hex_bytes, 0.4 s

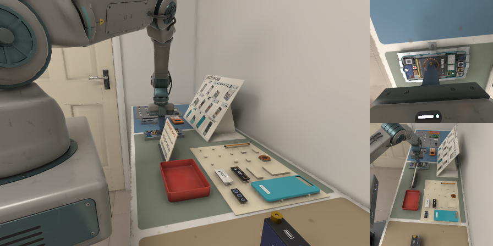R -104 291 858, 0 100 1, 97 0 25, 0. Base. Camera 323, 0 29 96, 100 -1 0

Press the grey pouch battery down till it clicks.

8007FE767800800800FFF800800800
